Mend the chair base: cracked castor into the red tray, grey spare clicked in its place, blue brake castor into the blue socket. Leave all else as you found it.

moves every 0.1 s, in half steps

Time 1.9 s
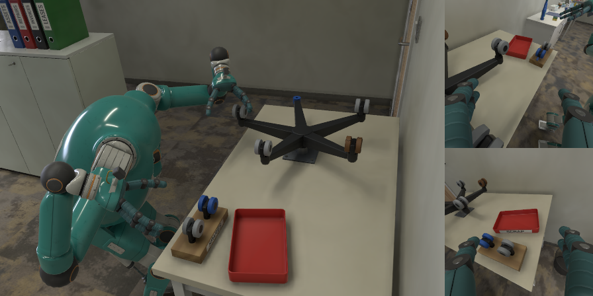C532 R449643422586550510504513401126t500425646i512574647m488574647e376686415 L492646549511558419401497484126t500575645i512426647m488426647e477670642

hold
R500494500 L500494500
R498482499e494482501 L498480499e495472511
R497466500501500498500e490466503 L497462500e488448516
R497452500e490454500 L497448500500500497500e487436515
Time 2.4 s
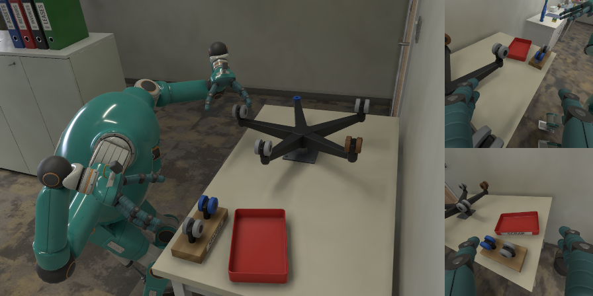C532 R449638422586549510504514401126t500425646i512574647m488574647e375682415 L492640549511558419401497484126t500575645i512426647m488426647e476664644

R497444500498500499500e495446494 L499444502e489432512
R498450499498500499500e496450495 L500448500e488440509
R500456500e497456498 L500454500e488446506
R500460500e496462499 L498460499e485452507
R500460500e496460499 L500460500e482452507
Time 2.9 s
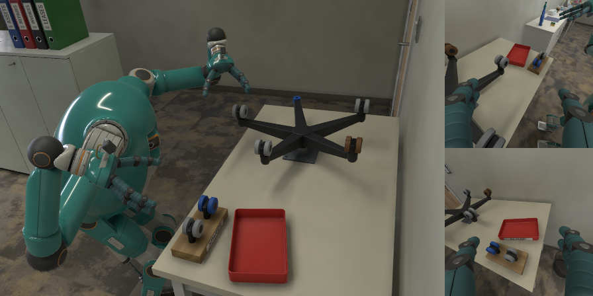C532 R448625422587549510504513401126t500425646i512574647m488574647e374669414 L492627549511557419401498484126t500575645i512426647m488426647e472648646

R500460500e496458499 L500460500e480448507
R502466501e494462501 L502470501e476454509
R504484501500500503500e492474504 L504488501e473468510
R504498501 L506504499500500503500
R503504500
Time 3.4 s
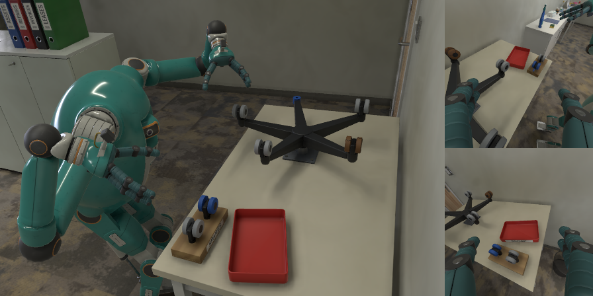C532 R449620422586550510504513401126t500425646i512574647m488574647e372661414 L492623549510558419401496485126t500575645i512426647m488426647e467638648

hold
hold
hold
hold
hold
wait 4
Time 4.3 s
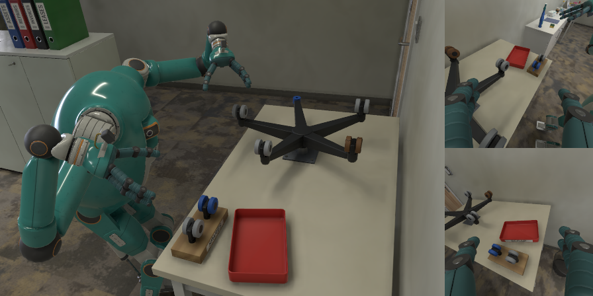C532 R449620422586550510504513401126t500425646i512574647m488574647e373661414 L492623549511558419401496484126t500575645i512426647m488426647e467639648

B501501497
B505504487
B511509470
B517514454
B521517442
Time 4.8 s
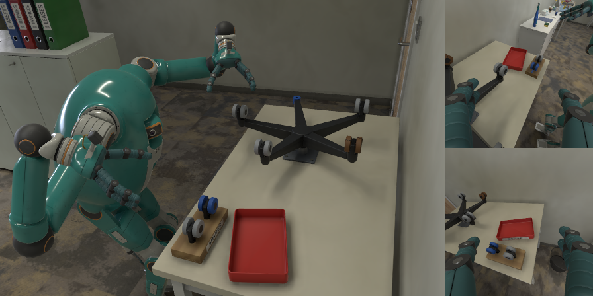C532 R441620420587550501494513401126t500425646i512574647m488574647e366661419 L497622542502558418400496495126t500575645i512426647m488426647e479639644

B524519435
B524520433
B523518437
B519515446
B514512460
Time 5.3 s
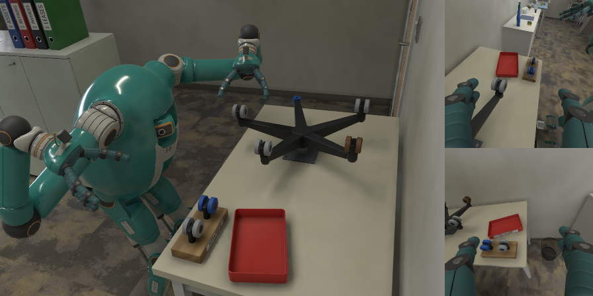C532 R424619419585550482472513405126t500425646i512574647m488574647e350661435 L506623525484558420402496517126t500575645i512426647m488426647e512639628

B508507478
hold
L497498500
hold
hold
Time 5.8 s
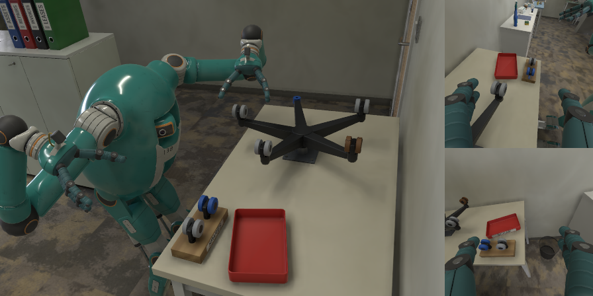C532 R422620419584550480469513406126t500425646i512574647m488574647e348661438 L506622524482558420402496519126t500575645i512426647m488426647e517639625

hold
hold
hold
hold
Le499476519
L500500500e496450539
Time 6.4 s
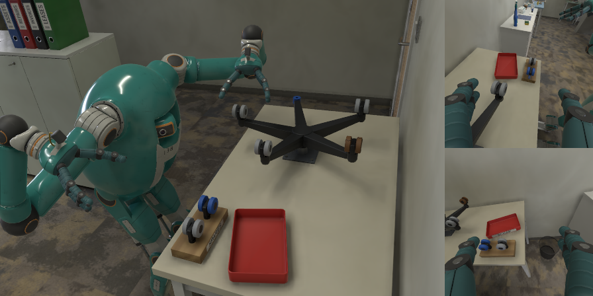C532 R422619419584550480469513406126t500425646i512574647m488574647e348661438 L507622524482558420402496519126t500575645i512426647m488426647e517637627

Le493438547
Le491438543
Le489436539
Le486438532
Le484440528
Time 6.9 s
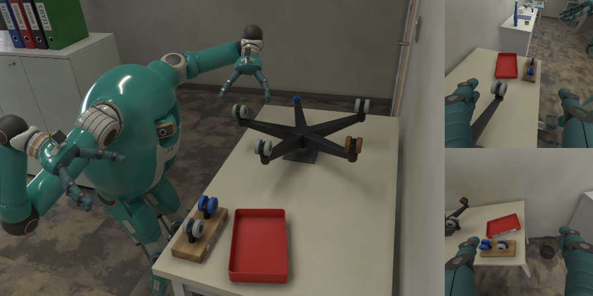C532 R422619419584550480469513406126t500425646i512574647m488574647e348661438 L506622524482558420402496519126t500575645i512426647m488426647e514620638

Le483442523
Le484446518
Le484448515
Le485454511
hold
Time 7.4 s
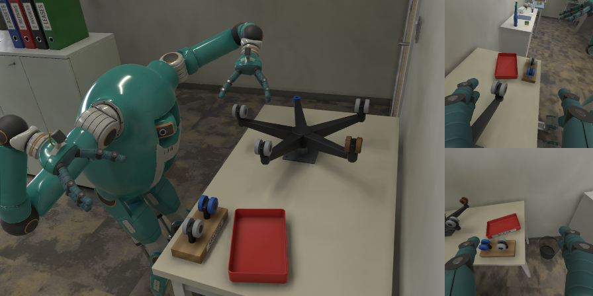C532 R422619419584550480469513406126t500425646i512574647m488574647e348661438 L506622524482558420402496519126t500575645i512426647m488426647e510606643

hold
hold
hold
hold
L515500496498488499500t500492500i500508500m500508500
L532502494498476499500t500488500i500512500m500512500
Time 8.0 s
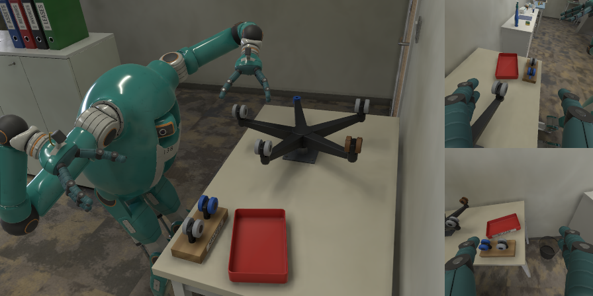C532 R422620419584550480469513406126t500425646i512574647m488574647e348661438 L508623523485558420401497516126t500573646i512428647m488428647e509605643

L550504489498468499500t500489500i500511500m500511500
L565506486497464498500t500491500i500511500m500511500
L575510483497462498500t500493500i500511500m500511500
L574512480497462498500t500494500i500511500m500511500e503482482
L575512478498460499500t500494500i500511500m500511500e505480476
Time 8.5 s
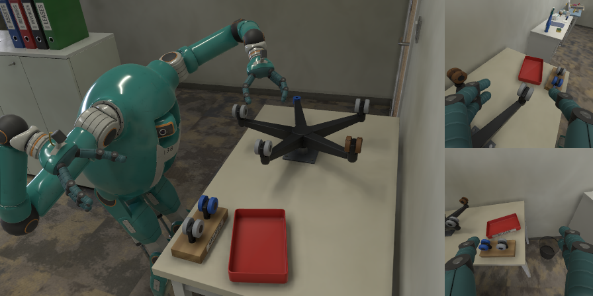C532 R422620419584550480469513406126t500425646i512574647m488574647e348661438 L526625519512556418401498484093t500558646i512447647m488447647e509601641

L574512480498460499500t500494500i500511500m500511500
L573512479497462498500t500493500i500504500m500504500
L573518479498462499500t500492500i500504500m500504500
L571516478498460499500t500491500i500503500m500503500
L569516476498460499500t500498500i500504500m500504500
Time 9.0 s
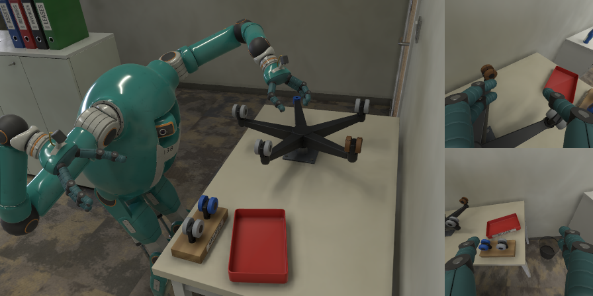C532 R422620419584550480469513406126t500425646i512574647m488574647e348661438 L546629514541554427413499450073t500547646i512456647m488456647e513601631

L568518475500460497500t500483498i500517498m500517498
L566522474500460497500t500498500i500501500m500501500e515504436
L565522473498462499500t500499500i500499500m500499500e513506432
L562522473498462499500t500505500i500493500m500493500
L560522472501462498500i500496500m500496500
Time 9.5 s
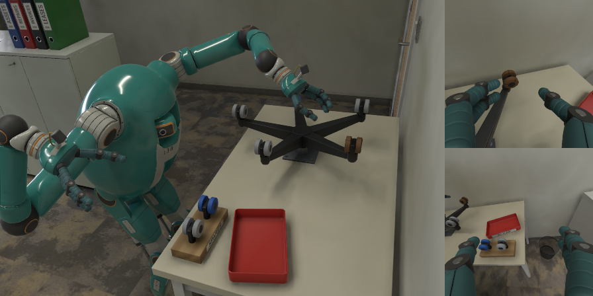C532 R422619419584550480469513406126t500425646i512574647m488574647e348661438 L564634507565553445436499423064t500542646i512461647m488461647e517603613

L557524473501462498500
L552524473500464500500
L545522476500468500500
L531514485501480498500
L515506493501490498500
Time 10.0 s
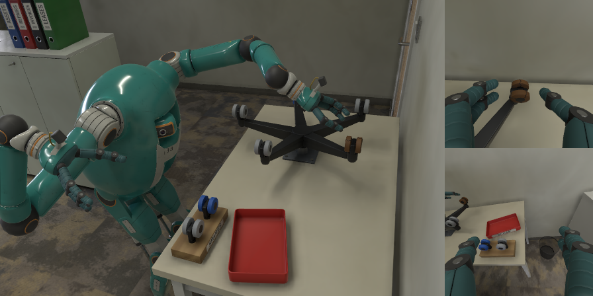C532 R422620419584550480469513406126t500425646i512574647m488574647e348661438 L577640501578554467461500408067t500543645i512459647m488459647e517607594

L506502499
L501500498498498499500
hold
hold
hold
hold
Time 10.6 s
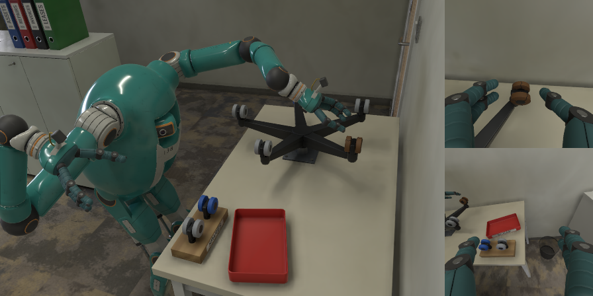C532 R422619419584550480469513406126t500425646i512574647m488574647e348661438 L578640501579553468463500407067t500543645i512459647m488459647e516607593

L506522495
L511542488502502501500
L513552485
L515546486
L517546490
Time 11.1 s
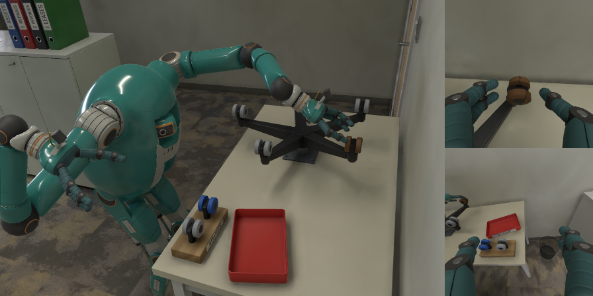C532 R422620419584550480469513406126t500425646i512574647m488574647e348661438 L581650499578553468462500407067t500543645i512459647m488459647e517613589

L520544490t500496500i500504500m500504500
L520538490t500488500i500512500m500512500
L516530492t500488500i500512500m500512500
L510516497t500495499i500504499m500504499
L503506500t500482495i500514497m500514497
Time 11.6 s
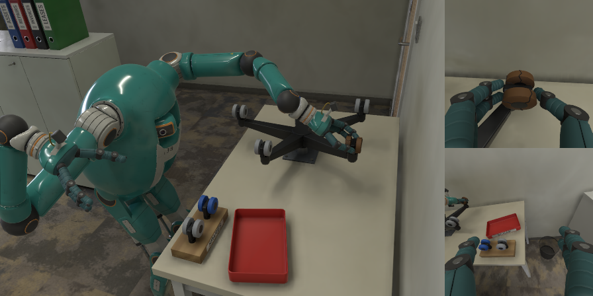C532 R422619419584550480469513406126t500425646i512574647m488574647e348661438 L585658497578553468462500407047t500532645i512468647m488468647e516619586

Lt500467487i500526492m500526492
Lt500458478i500535487m500535487
Li500535487m500535487
Lt500458477i500538485m500538485
hold
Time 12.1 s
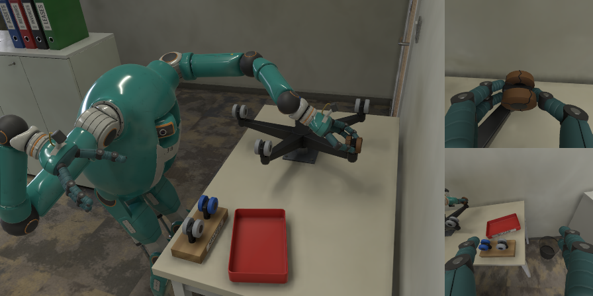C532 R422620419584550480469513406126t500425646i512574647m488574647e348661438 L586659496579553469463501407041t500528644i512470646m488469646e516619585

Lt500459478
hold
hold
L497484500
L497470500
L497454500
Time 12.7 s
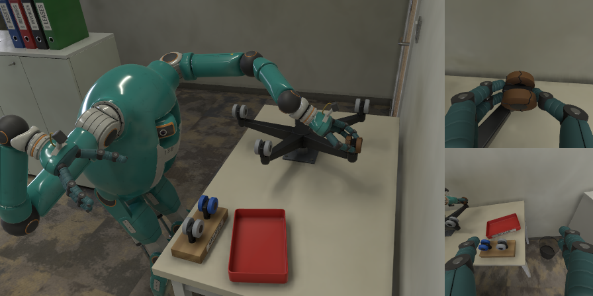C532 R423620419584550480469513406126t500425646i512574647m488574647e348661438 L586656496579554470464501407040t500527643i512470646m488469646e516618584

L497440500
L494460498499504502500
L492466491500506503500
L469476478500510503500
L444490461500514503500
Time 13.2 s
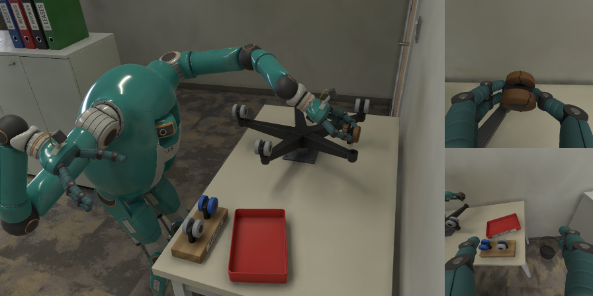C532 R422620419584550480469513406126t500425646i512574647m488574647e348661438 L581647493576555465458500409040t500526643i512470646m488469646e516612586

L426504448500518503500
L420514444502520504500
L418524442503522502500t500461480m500539484e493500480
L417526441502522501500e492502477
L415526443500522500500e492508474
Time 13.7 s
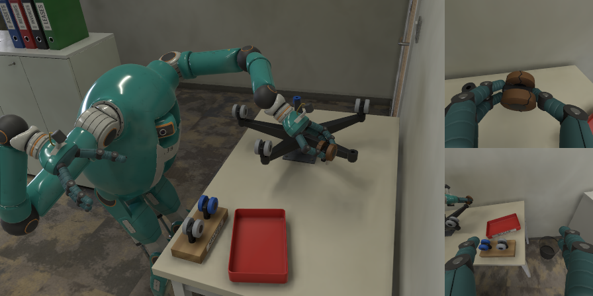C532 R422620419584550480469513406126t500425646i512574647m488574647e348661438 L559652477567557452441500419040t500527643i512470646m488469646e514612581

L418528442502524501500
L421526442500524503500
L420530444500524503500
L419528441502524501500
L419526441502524501500
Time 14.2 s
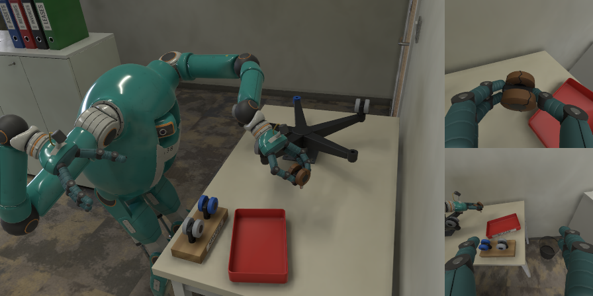C532 R422619419584550480469513406126t500425646i512574647m488574647e348661438 L536659461554558439425500434040t500527643i512470646m488469646e511616572

L419528441503524502500
L421528439503526502500
L421526439503526502500
L422526440502526501500
L429524445502524501500
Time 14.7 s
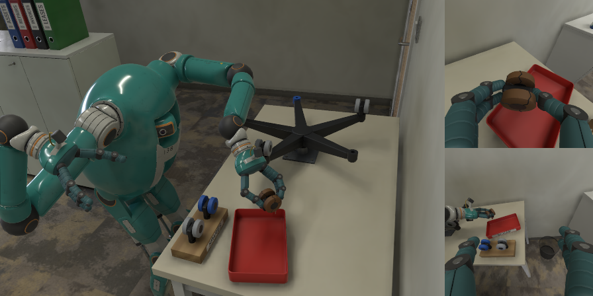C532 R422620419584550480469513406126t500425646i512574647m488574647e348661438 L515666445537561430411500454040t500527643i512470646m488469646e504621560

L438522452502520501500
L458512469502512501500
L479506485502506501500
L492502494
L497500498500502500500
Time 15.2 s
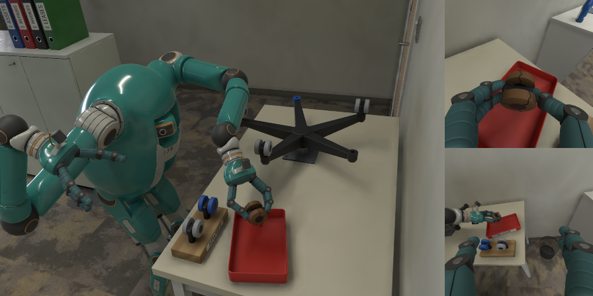C532 R422619419584550480469513406126t500425646i512574647m488574647e348661438 L507669438531562428408500461040t500527643i512470646m488469646e499623554

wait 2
L500500500
hold
L500504500
L500520497
L499538494
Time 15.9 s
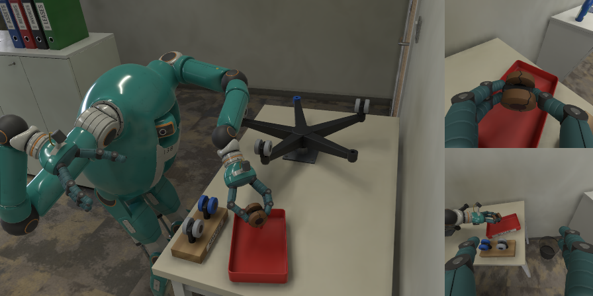C532 R422619419584550480469513406126t500425646i512574647m488574647e348661438 L507672438530562428408500462040t500527643i512470646m488469646e499624554

L501548496
L502550497497500500500
L500546500t500461481i500538484m500539483
L500536500500500500500t500470488i500530490m500531489
L500520500t500489497i500511498m500511498
